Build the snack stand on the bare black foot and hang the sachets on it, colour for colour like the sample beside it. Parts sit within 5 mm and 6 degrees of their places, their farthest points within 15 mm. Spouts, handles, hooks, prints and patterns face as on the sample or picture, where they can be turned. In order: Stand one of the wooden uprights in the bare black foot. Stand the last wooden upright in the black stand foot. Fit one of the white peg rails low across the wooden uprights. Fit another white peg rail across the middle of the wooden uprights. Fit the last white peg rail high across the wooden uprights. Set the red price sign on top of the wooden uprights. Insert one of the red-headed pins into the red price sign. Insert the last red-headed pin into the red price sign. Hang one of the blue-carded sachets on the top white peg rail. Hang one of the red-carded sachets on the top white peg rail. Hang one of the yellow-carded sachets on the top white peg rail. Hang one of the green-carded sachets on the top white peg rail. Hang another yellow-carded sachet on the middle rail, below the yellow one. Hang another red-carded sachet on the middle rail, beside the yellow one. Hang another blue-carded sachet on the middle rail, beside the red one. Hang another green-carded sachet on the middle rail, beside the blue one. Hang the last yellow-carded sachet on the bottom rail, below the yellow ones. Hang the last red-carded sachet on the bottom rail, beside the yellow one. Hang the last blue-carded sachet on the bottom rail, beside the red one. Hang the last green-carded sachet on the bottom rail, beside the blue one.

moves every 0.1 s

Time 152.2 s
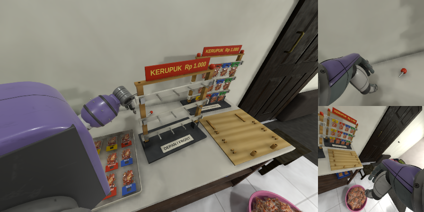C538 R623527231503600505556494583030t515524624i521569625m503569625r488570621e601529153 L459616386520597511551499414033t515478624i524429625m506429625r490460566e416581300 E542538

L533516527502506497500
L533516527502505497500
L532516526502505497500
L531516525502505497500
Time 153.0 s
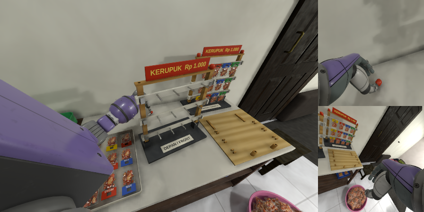C538 R623527231503600505556494583030t515524624i521569625m503569625r488570621e601529153 L481627404528595512540500408033t515478624i524429625m506429625r490460566e437585311 E542538

hold
hold
L502508502
L505516503
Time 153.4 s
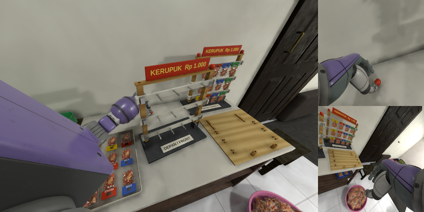C538 R623527231503600505556494583030t515524624i521569625m503569625r488570621e601529153 L482629405528595512539500408033t515478624i524429625m506429625r490460566e438586311 E542538

L506519503
L506519503
L505516502
L503511501
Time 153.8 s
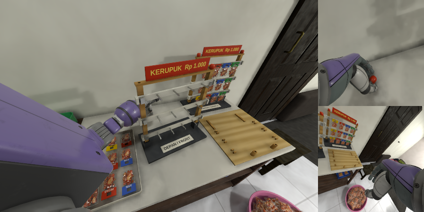C538 R623527231503600505556494583030t515524624i521569625m503569625r488570621e601529153 L484636406528595512539500408033t515478624i524429625m506429625r490460566e442588311 E542538

L501506501
hold
Lm500499500
Lt500498500i500503500m500502500
Lt500495500i500505500m500504500
Li500505500
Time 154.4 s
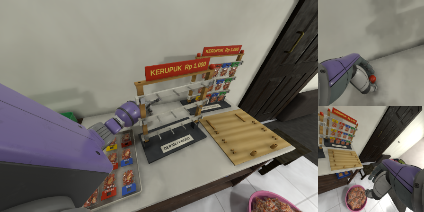C538 R623527231503600505556494583030t515524624i521569625m503569625r488570621e601529153 L484637406528595512540500408029t515476624i524432625m506431625r490460566e443588311 E542538

Lt500496500i500505500m500504500
Lt500496500i500505500m500504500
Li500505500m500504500
Lt500501500i500501500m500504501
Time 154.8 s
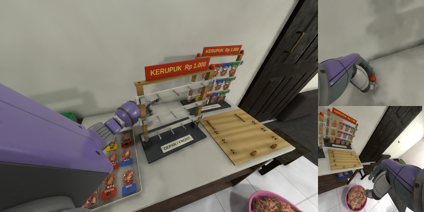C538 R623527231503600505556494583030t515524624i521569625m503569625r488570621e601529153 L484637406528595512540500408020t515472624i524437626m506436625r490460566e443588311 E542538

Lm500504501
Lm500504500
Lm500505500
Lt500498500i500502500m500501500
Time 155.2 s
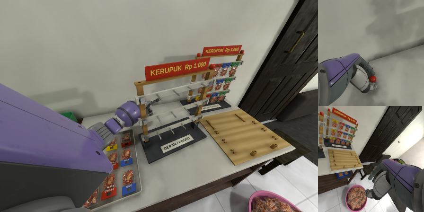C538 R623527231503600505556494583030t515524624i521569625m503569625r488570621e601529153 L484637406528595512540500408021t515474624i524437626m506440626r490460566e443588311 E542538

Lt500493499i500504499m500502499r500500499
Lt501488497i499506498m500503498r500500497
Lt501487497m500505498
Lm500505498r500500497
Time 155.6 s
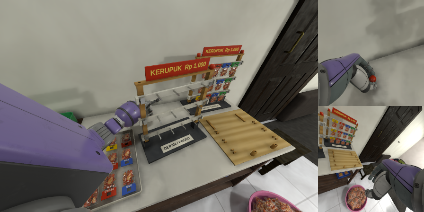C538 R623527231503600505556494583030t515524624i521569625m503569625r488570621e601529153 L484637406528595512540500408017t515472624i524438625m506440625r490460564e443588311 E542538

L501501500i499506498m500506498r500500497
hold
Lr500500497
L500501500
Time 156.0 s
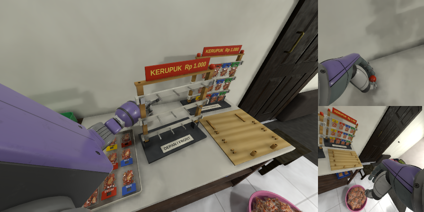C538 R623527231503600505556494583030t515524624i521569625m503569625r488570621e601529153 L484637406528595512540500408017t515472624i524439625m507440625r490460560e443588312 E542538

L500499500r500499497
L497492499e491496501
L493482497500500499500
L487473493501501497500t500490498i499505499m499505498r500499498
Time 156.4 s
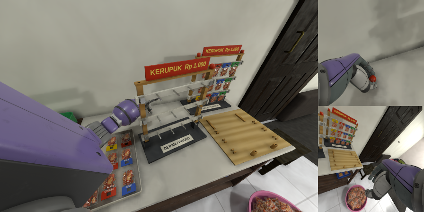C538 R623527231503600505556494583030t515524624i521569625m503569625r488570621e601529153 L483632405529595512539500408017t515472624i524439625m507440625r490459558e440587311 E542538

L482468488503502495500t500492498i499504499m499504498
L474468480505504492500t500491498
L468468473506505488500t501490497i499505498r500499499
L466468471507506486500t501489497m500505498
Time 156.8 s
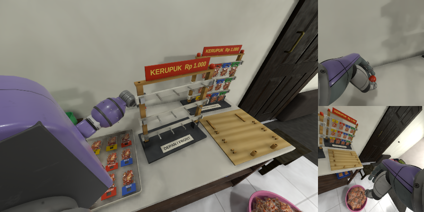C538 R623527231503600505556494583030t515524624i521569625m503569625r488570621e601529153 L472618396542589518534503406017t515472624i523438625m506440625r490457556e421584303 E542538

L466467471507506486500t501488497i499506498
L468467472508506486500
L469466474508506485500
L472464476509506484500
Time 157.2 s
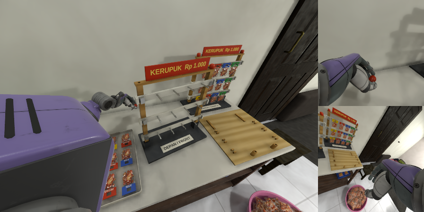C538 R623527231503600505556494583030t515524624i521569625m503569625r488570621e601529153 L459603384561576523527508404017t515472624i524438625m506440625r490457556e404580285 E542538

L476463479509507484500
L482464483509507485500
L486464487509506485500
L490465490508505485500
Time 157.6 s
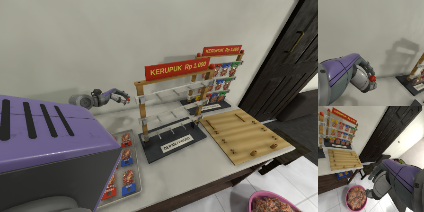C538 R623527231503600505556494583030t515524624i521569625m503569625r488570621e601529153 L453587377578557526521516403017t515472624i524438625m506440625r490457556e397577272 E542538

L494464492508506484500
L497464493509507484500
L499464494509507484500
L500464494509506484500
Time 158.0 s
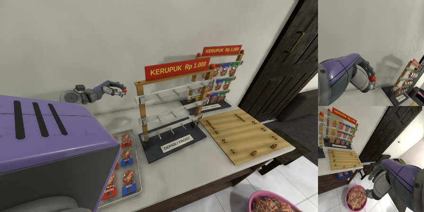C538 R623527231503600505556494583030t515524624i521569625m503569625r488570621e601529153 L452571374591534524516524404017t515472624i524438625m506440625r490457556e400582269 E542538

L500464495509506485500
L500464495509507485500
L499464495508507484500
L500465495508506484500
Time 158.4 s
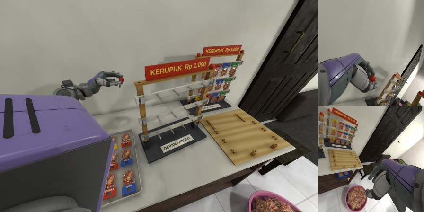C538 R623527231503600505556494583030t515524624i521569625m503569625r488570621e601529153 L452554372598510518514534407017t515472624i524438625m506440625r490457556e407589273 E542538

L500465495508506485500
L500464495509506485500
L500464495509507485500
L501466495508506485500
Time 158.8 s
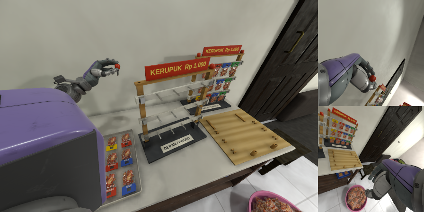C538 R623527231503600505556494583030t515524624i521569625m503569625r488570621e601529153 L452538369599487509513543411017t515472624i524438625m506440625r490457556e415593279 E542538

L501469496507505486500
L501475496506504489500
L501484498504503493500
L500492499
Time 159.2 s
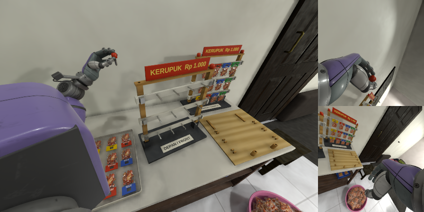C538 R623527231503600505556494583030t515524624i521569625m503569625r488570621e601529153 L453528368596473502515548413017t515472624i524438625m506440625r490457556e420595285 E542538

L500498500501501499500
L500500500
Lt500488497
L500500500
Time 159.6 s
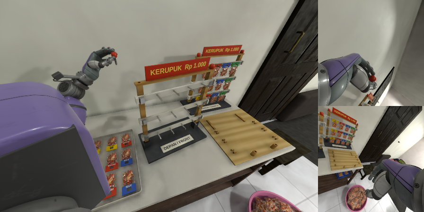C538 R623527231503600505556494583030t515524624i521569625m503569625r488570621e601529153 L453528368596472501515548414017t515472624i524438625m506440625r490457556e421595286 E542538

B501498502
Lt500490497i500505499 B502494505
Lt500492498i500504499m500504498 B504490508
B506486512
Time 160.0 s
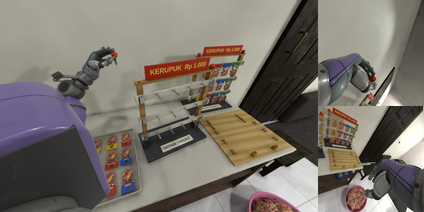C538 R623527231503600505556494583030t515524624i521569625m503569625r488570621e600529153 L453528368596472501515548414017t514472624i524439625m506440625r490457556e420595287 E542538

B508482515
Lm500504499 B510479518
B511475521
B512473524
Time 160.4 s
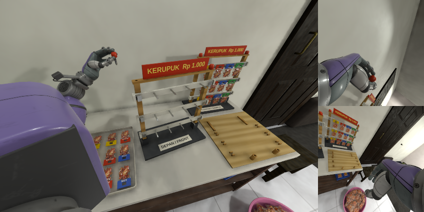C538 R623527231503600505556494583030t515524624i521569625m503569625r488570621e599529152 L453528368596472501515548414017t514472624i524439625m506440626r490457556e420595287 E542538

B514469527
B515467528
B516465529
B516464531
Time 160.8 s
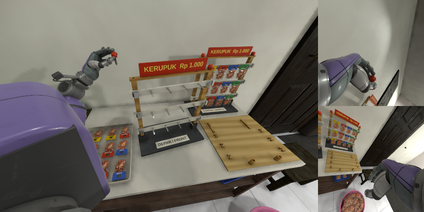C538 R623527231503600505556494583030t515524624i521569625m503569625r488570621e598529152 L453528368596472501515548414017t514472624i524439625m506440626r490457556e420595287 E542538

B517463533
B517462533
B518462533
B518462533
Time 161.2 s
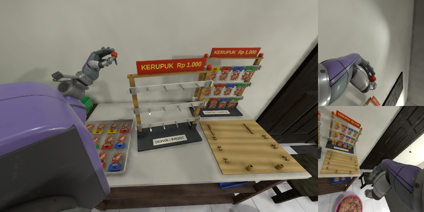C538 R623527231503600505556494583030t515524624i521569625m503569625r488570621e598529152 L453528368596472501515548414017t514472624i524439625m506440626r490457556e420595288 E542538

B517462533
B516464531
B516465530
B515467529
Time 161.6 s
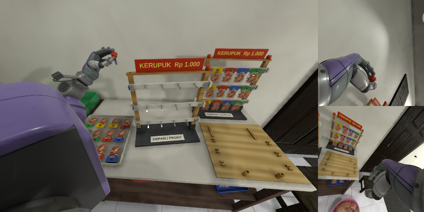C538 R623527231503600505556494583030t515524624i521569625m503569625r488570621e598529153 L453528368596473501515548414017t514472624i524439625m506440626r490457556e420595287 E542538

Lt502492498m500505498 B514469527
B513471525
B512474522
B510477520
